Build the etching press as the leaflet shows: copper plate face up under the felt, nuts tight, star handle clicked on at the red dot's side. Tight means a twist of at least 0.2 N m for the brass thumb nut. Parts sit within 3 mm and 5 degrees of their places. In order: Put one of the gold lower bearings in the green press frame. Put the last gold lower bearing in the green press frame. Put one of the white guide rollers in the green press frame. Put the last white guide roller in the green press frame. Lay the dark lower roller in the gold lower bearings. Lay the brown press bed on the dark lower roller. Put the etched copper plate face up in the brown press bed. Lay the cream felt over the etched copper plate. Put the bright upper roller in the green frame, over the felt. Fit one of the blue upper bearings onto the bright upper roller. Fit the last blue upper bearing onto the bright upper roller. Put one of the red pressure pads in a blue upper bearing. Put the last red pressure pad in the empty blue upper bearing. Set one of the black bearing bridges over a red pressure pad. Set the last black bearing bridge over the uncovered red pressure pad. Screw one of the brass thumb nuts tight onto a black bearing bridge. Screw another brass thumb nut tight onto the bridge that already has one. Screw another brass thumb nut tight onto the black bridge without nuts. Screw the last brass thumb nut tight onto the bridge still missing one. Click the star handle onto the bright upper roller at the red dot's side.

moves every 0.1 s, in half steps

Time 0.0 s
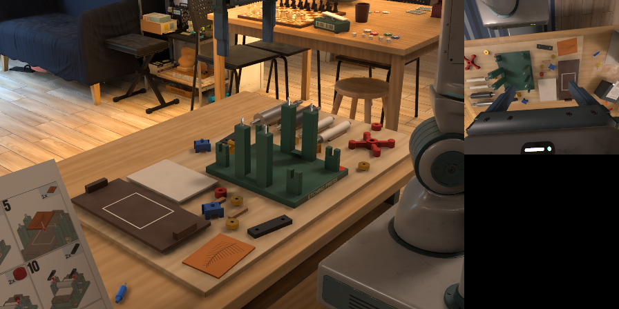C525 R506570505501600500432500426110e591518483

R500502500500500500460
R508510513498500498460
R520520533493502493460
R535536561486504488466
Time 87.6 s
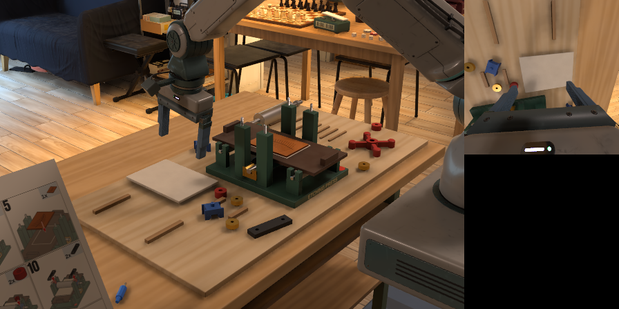C525 R474629527488599512427483566101e534524467

R502576498500500500500
R502552500
R500528500
hold
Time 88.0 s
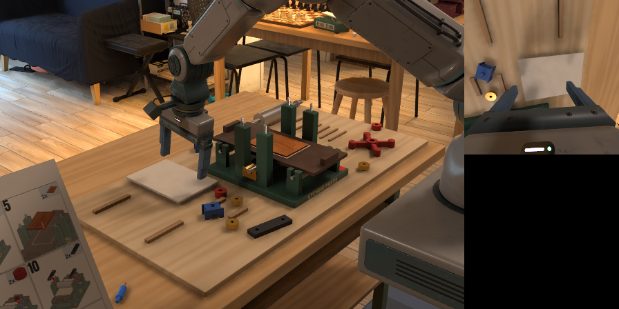C525 R473638526488599512427483566101e529530468

hold
hold
hold
R500520502
R500536502
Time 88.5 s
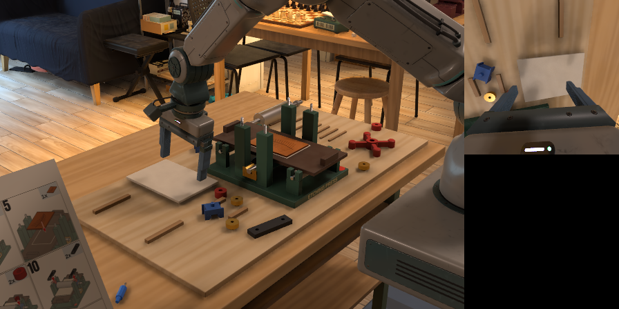C525 R473639527488598512427483566101e529530469

R500542502
R500532502
R500524500
R498520502
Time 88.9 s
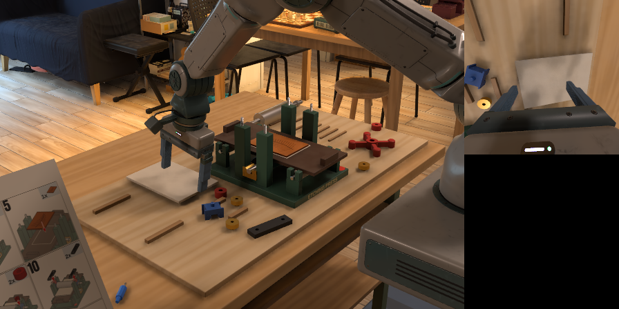C525 R473646527488599512427483566101e527534470

R488514512
R478506524
R469502532
R465502532
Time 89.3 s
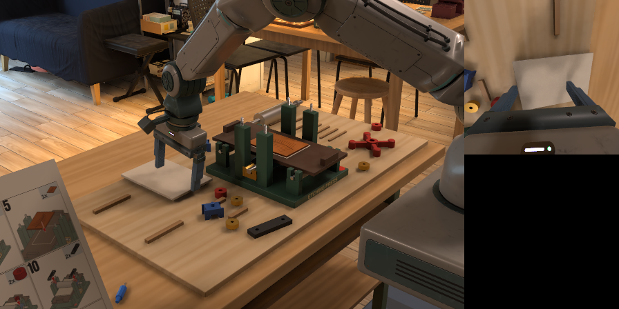C525 R469647531488599512427483566101e524537473

R465502532
R467502530
R470502527
R477502522
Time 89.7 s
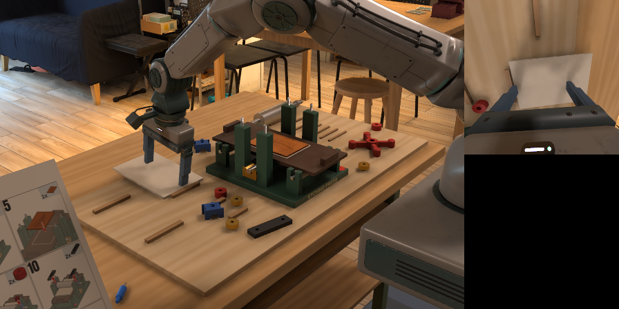C525 R463647537488599512427483566101e521543477

R490502510
R500500500
hold
hold
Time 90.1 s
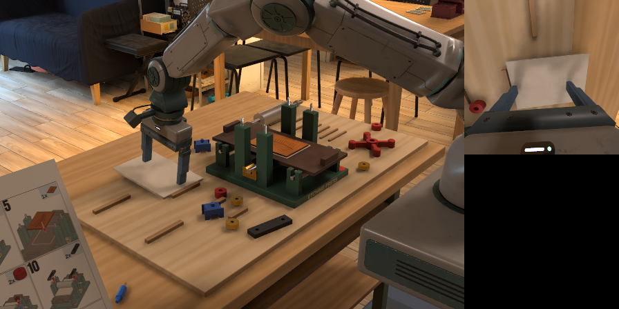C525 R462647538488599512427483566101e521544478

hold
R504500497507502507500
R505496495515502514500
R506488489525502526500
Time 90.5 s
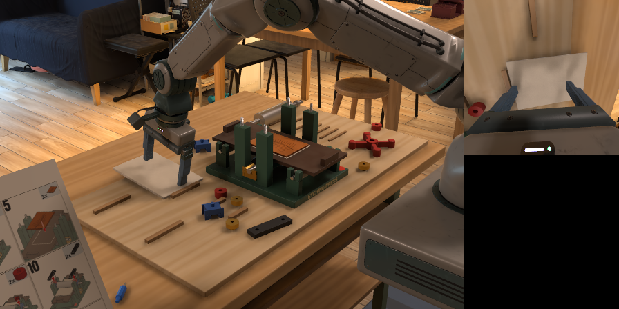C525 R462646537482597519429474565101e522541476

R508484488532502533500
R512480486537502538500
R514480487539502540500
R517478491542502542500e554438568
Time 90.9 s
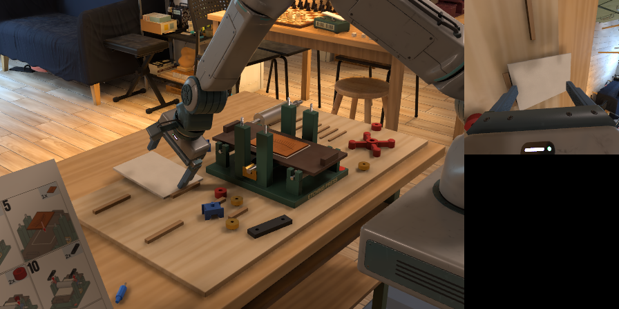C525 R464642534461583539439445557100e530529475

R517478491542502542500e539462564
R514478487537500540500
R509480484532500535500
R506486489525500526500
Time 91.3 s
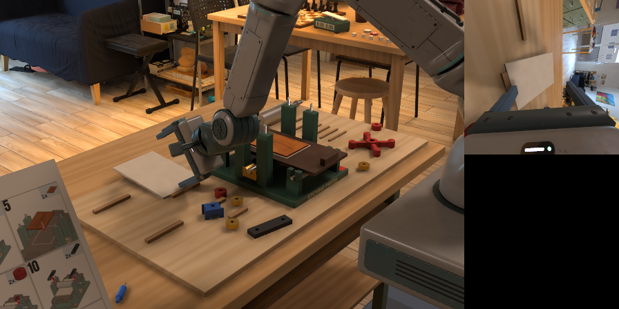C525 R467637532440554559460416537101e534526484

R503494495517500517500
R495504507510500509500
R486512515
R483516519
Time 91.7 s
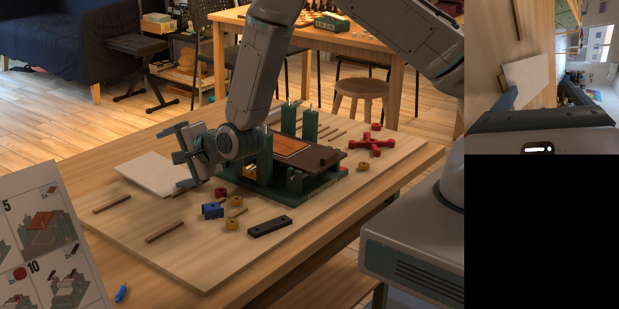C525 R466637532437547562465412532101e531529483

R485514517
R490514512
hold
hold
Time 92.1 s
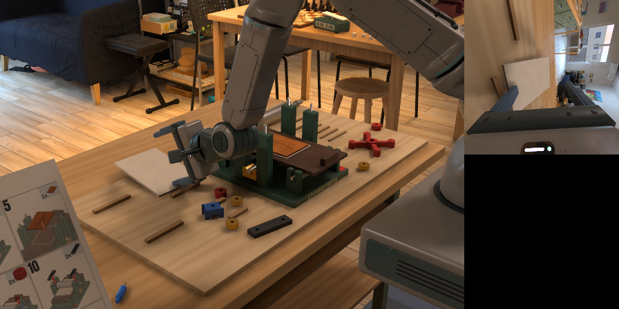C525 R464638534437547562465412532099e531530484

R498514502500500500487
hold
hold
hold
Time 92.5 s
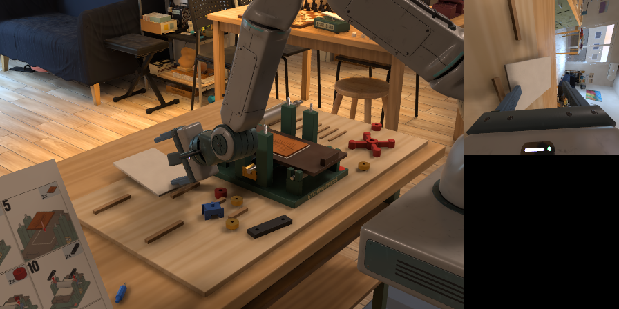C525 R464639535437547562465412532086e530531485

R500502502500500500482
hold
R500498500500500500482
R500496500
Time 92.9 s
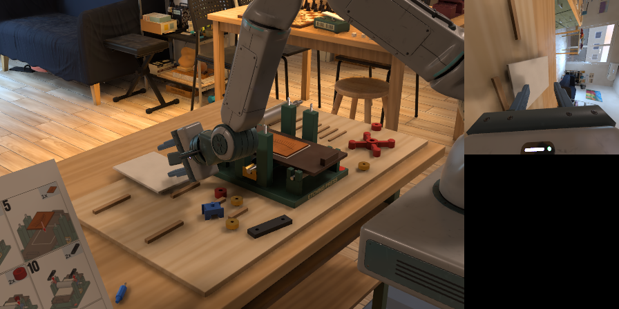C525 R464639535437547562465412532050e530531485

R500496500500500500482
R500496500
R500496500500500500484
R500496500
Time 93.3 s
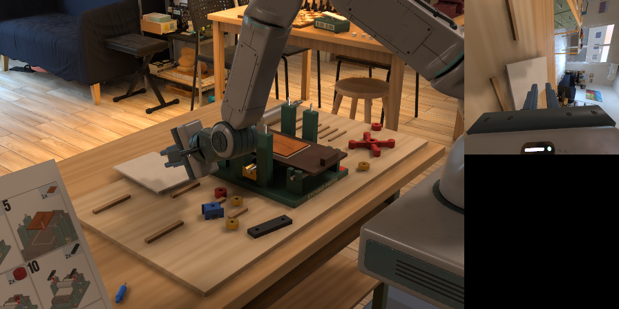C525 R464638535437547562465412532016e531530485

R500498500
hold
hold
hold
R500502500500500500494
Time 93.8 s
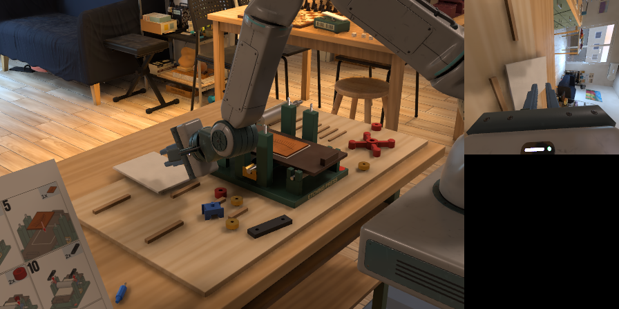C525 R464637535437547562465412532016e531530484

hold
R500502500500500500497
hold
R500502502500500500497
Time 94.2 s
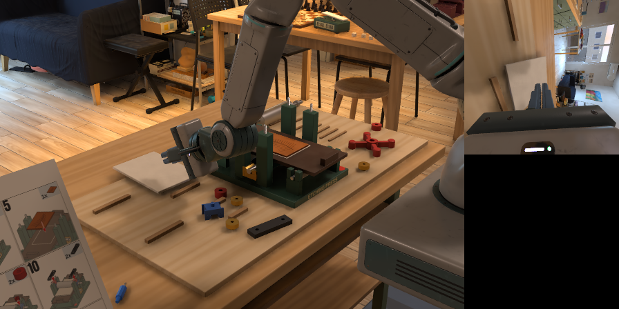C525 R464637535437547562465412532003e531530484

hold
hold
hold
R500502500493500493500
R498504502483500485540
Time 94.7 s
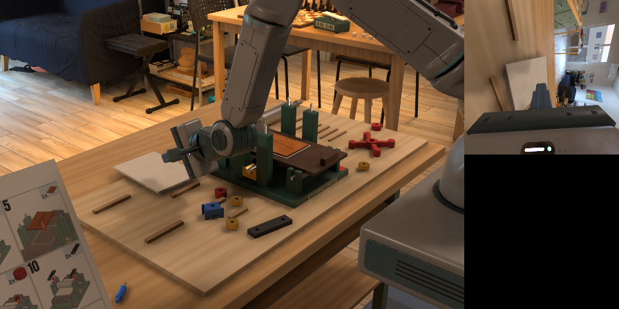C525 R464637535438549561464413533000e532529485

R499504506473502472540
R499506508466504465540
R498504502464502466540
R498506500469502471540
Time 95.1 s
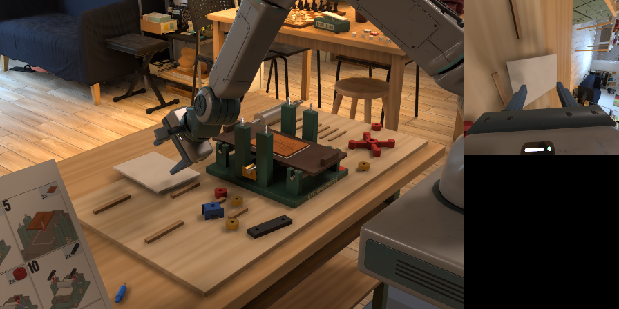C525 R464638536452572550448431551075e535525482

R498504498471500474526e469526400
R493502497469500473500e459546404
R498498500463502464500
R505500503463504460500
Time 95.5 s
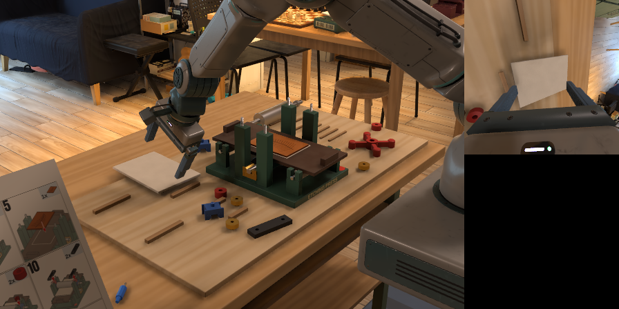C525 R462638536468589532437455564101e527533466

R507500505467504463500
R507502505475504472500
R505502503485502482500
R502502500492502491500
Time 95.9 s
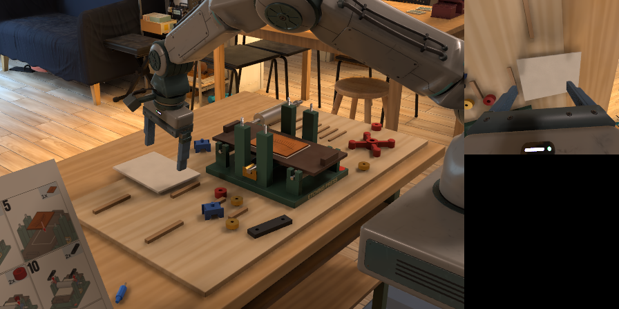C525 R463637537488598516433480571101e522541470

hold
R502502500498500500500
hold
hold
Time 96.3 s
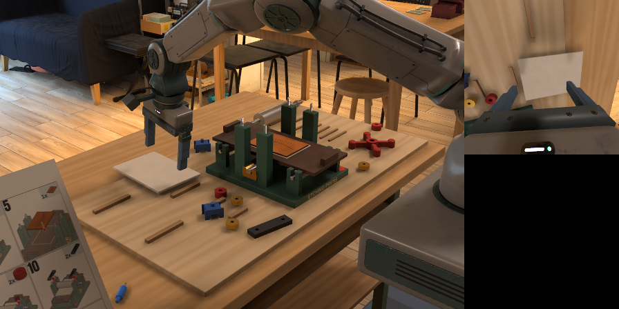C525 R463637537489598514433482572101e522541471

R498522500
R496540503500498500500
R496548503498498500500
R499540504
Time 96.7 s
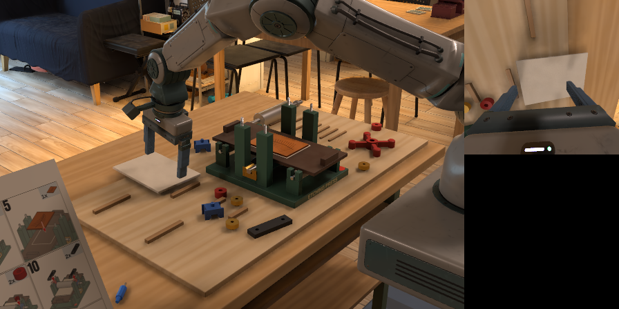C525 R463642537489598514432483571101e520544472

R500530500
R500524500
R497516505
R493508509
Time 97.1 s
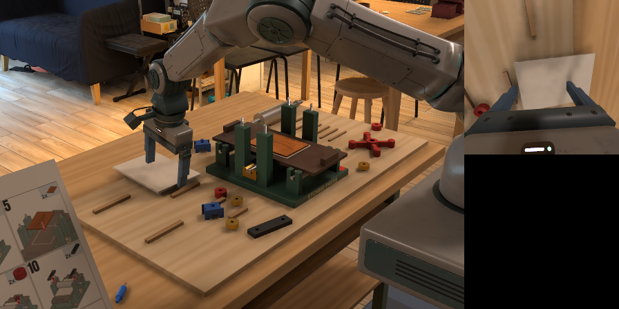C525 R463648537489599513432483571101e519547473

R491502510
R491502510
hold
hold
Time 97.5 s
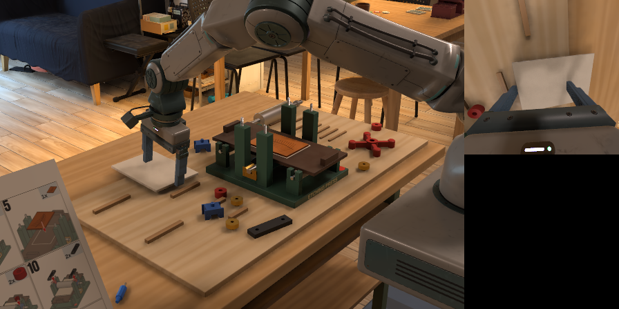C525 R461648539489598513432483571101e519548475

R503502495
R505500493
hold
R502500498
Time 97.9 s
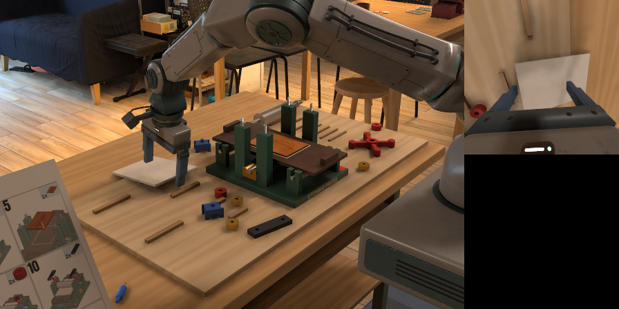C525 R462648538489598513432483571101e519548474

hold
hold
R502496500507498507500
R504492497515498514500
R505482493524500524500
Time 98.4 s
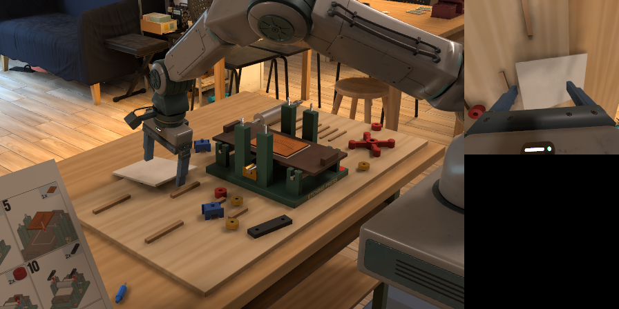C525 R462647538484597518432476570101e520545472

R507478493532500531500
R509476492536500534500
R511480494536500532500
R513482496536502530500e556426565
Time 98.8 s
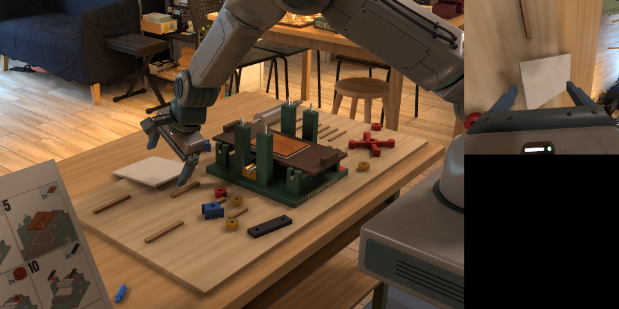C525 R463642536464585538440447561101e528532469

R513478496538502532500e554440588
R511474494539500536500e538464569
R508478486537498536500e513490530
R506482487532498533500e497506505
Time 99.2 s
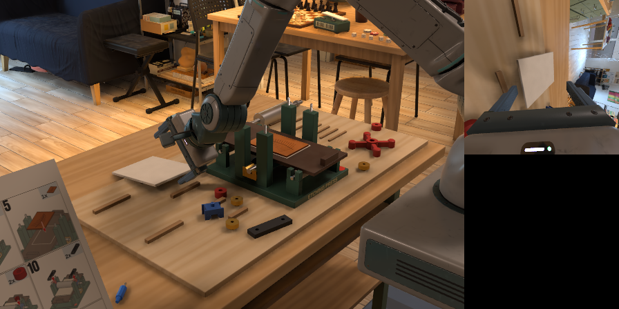C525 R466638535449565556454424546101e535525483

R507488491524500524500
R501496496515500516500
R493506505508500509500
R487512517
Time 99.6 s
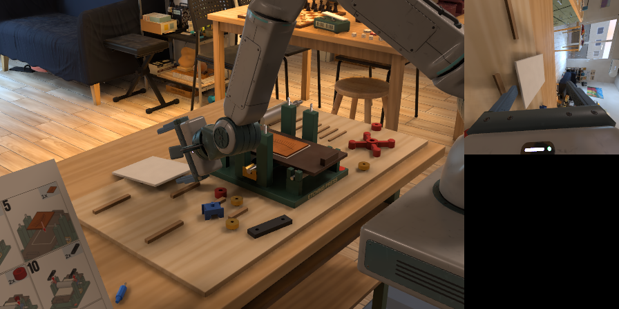C525 R466636533439547564466412533101e532528482

R483516521
R485514517
R491510510
hold
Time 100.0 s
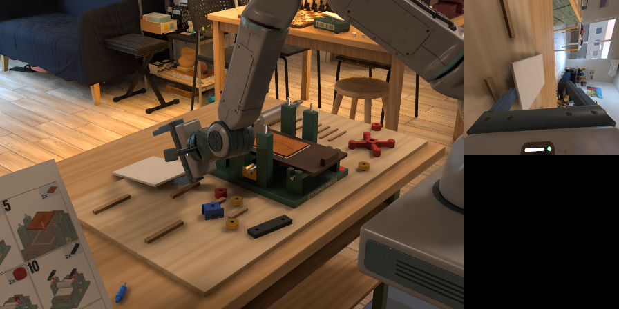C525 R463638537439547564467412533101e530531484

hold
R500502500500500500494
R500502500
R500502500500500500494
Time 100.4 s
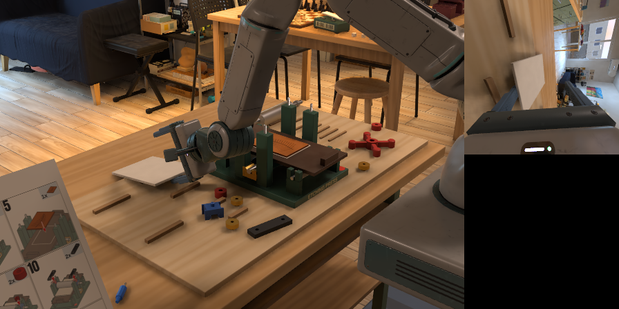C525 R463638537439547564467412533095e530531484

hold
R500502500500500500494
hold
R500500500500500500494
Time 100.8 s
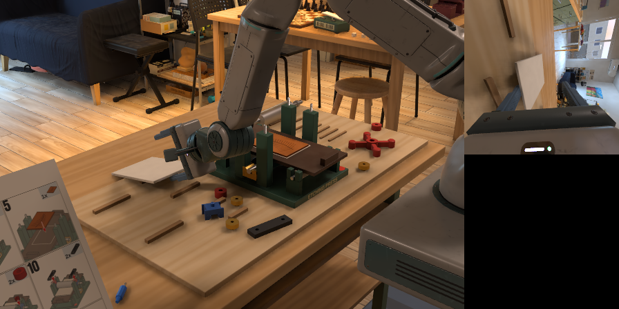C525 R463638537439547564467412533083e530531484

hold
R500500500500500500494
hold
R500502500500500500494
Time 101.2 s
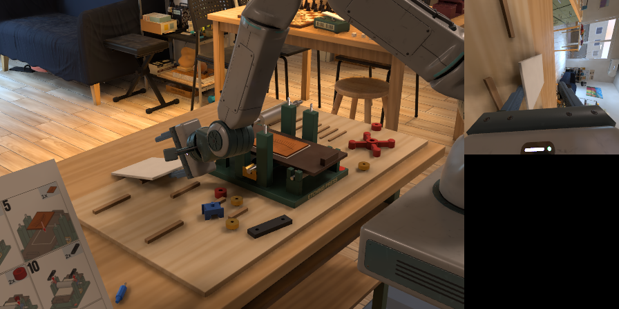C525 R463638537439547564467412533071e530531484

hold
R500500500500500500494
hold
R500498500500500500494
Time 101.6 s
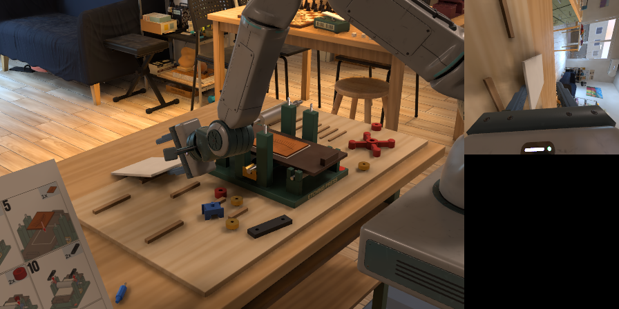C525 R463637537439547564467412533059e530531484

hold
R500500500500500500494
R502500500
R502500500500500500494
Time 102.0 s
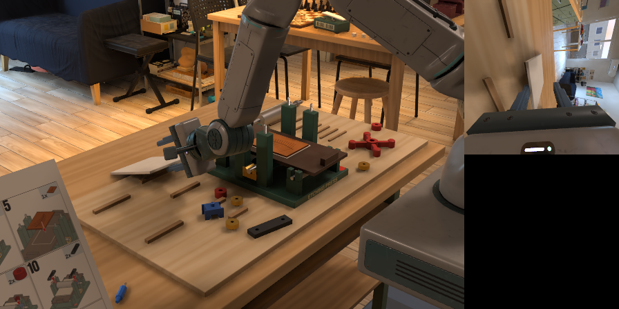C525 R463637537439547564467412533048e531530484

hold
R500502500500500500494
hold
R500502500500500500494
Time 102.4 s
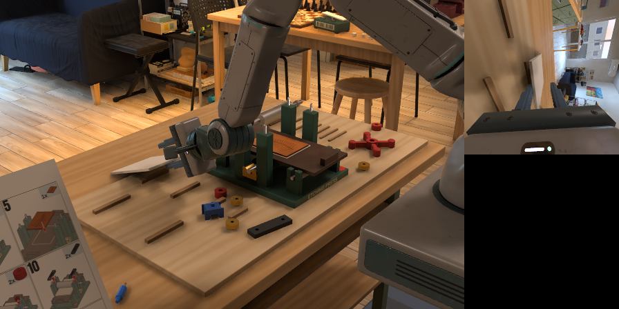C525 R463637537439547564467412533036e531530484

hold
R500502500500500500494
hold
R500502502500500500494
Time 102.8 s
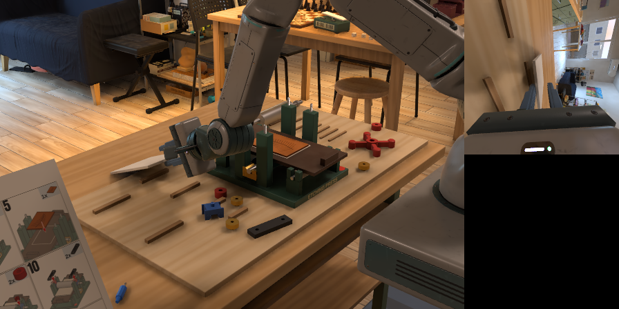C525 R463637537439547564467412533024e531530484

hold
hold
hold
hold
R500502500500500500494
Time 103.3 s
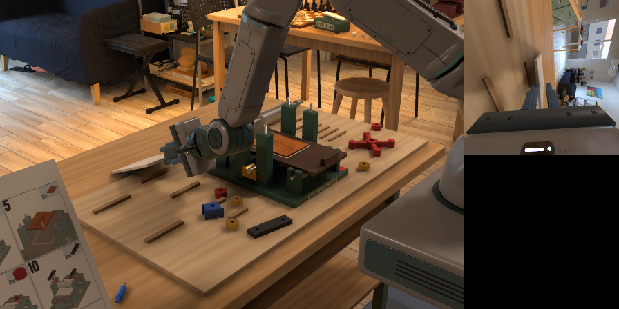C525 R463637537439547564467412533018e531530484

hold
R500502500500500500496
hold
R500502500500500500497
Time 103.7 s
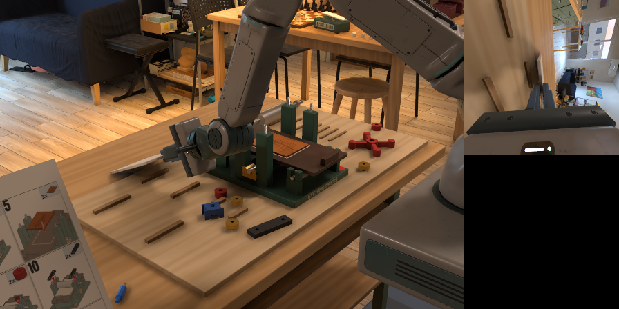C525 R463637537439547564467412533006e531530484

hold
hold
R500502500500500500504
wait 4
R500476500
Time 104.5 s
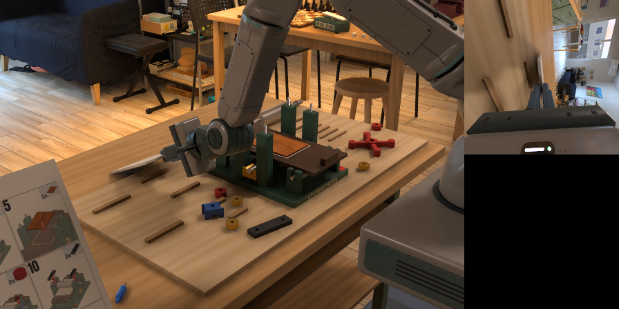C525 R463637537440547564467412533005e531530484

R500450500
R500440500
R502456500
R500476500
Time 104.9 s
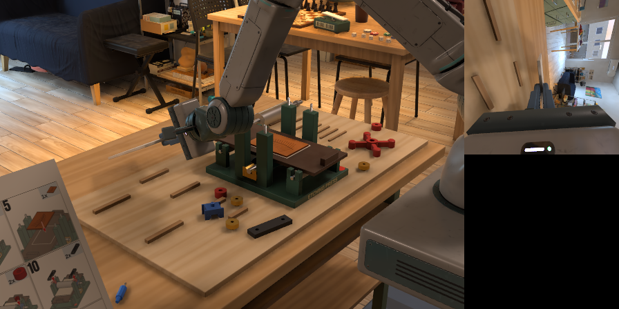C525 R463627537439547564466412533005e536523482

hold
hold
hold
B499500500
B491500500
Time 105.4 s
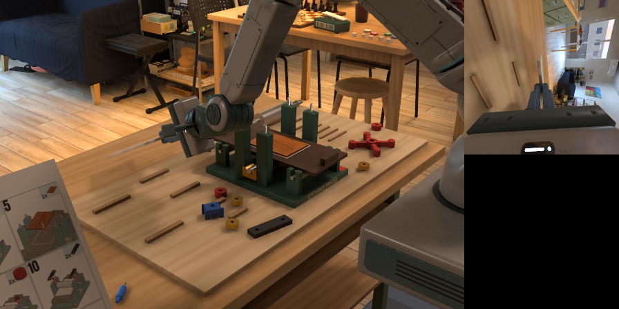C525 R463626537440547564466412533005e537522482

B477500500
B460500501
B448500502
B441500502
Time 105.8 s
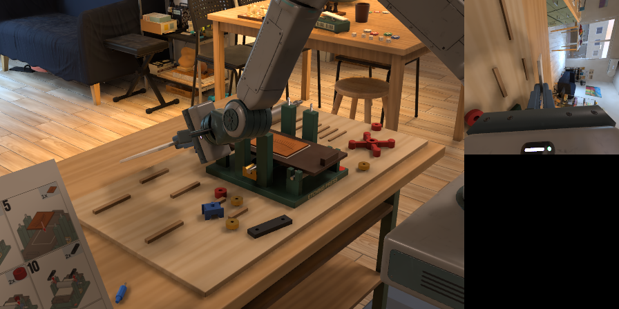C525 R473626528440547564466412533005e547522473

B441500501
B446500501
B458500501
B474500501
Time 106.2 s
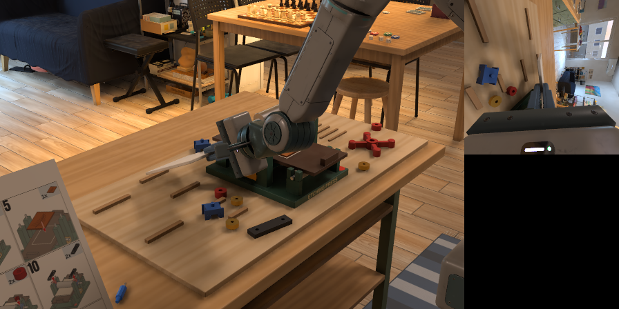C525 R489625512439547564467412533005e563522458

hold
hold
hold
hold
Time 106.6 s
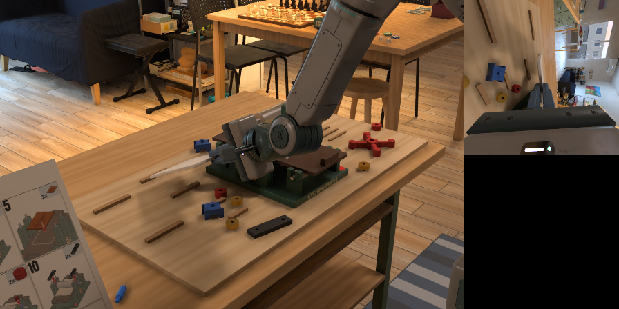C525 R490626511439547564466412533005e564522456

hold
hold
R500478500
R502452500
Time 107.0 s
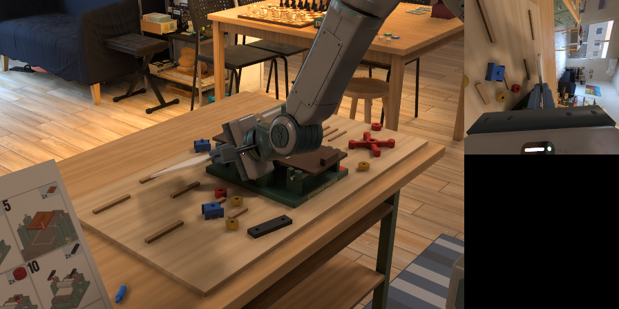C525 R490625511439547564466412533005e565521456

R506428501
R513422506
R532426519500498500500
R556438531
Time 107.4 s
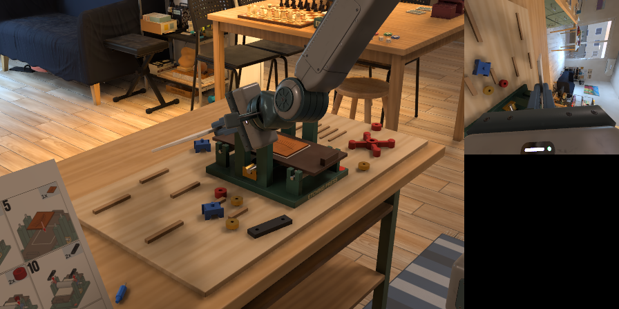C525 R492611511439547564466412533005e576512454

R575456544500498500500
R581470547498496500500
R585480548
R588482550500496500500
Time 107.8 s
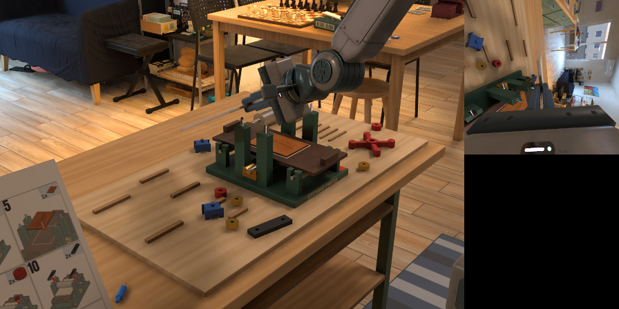C525 R509602521438548562466412533005e590504459

R588484550500496498500
R588488550
R585496548498498500500
R579508545498496500500
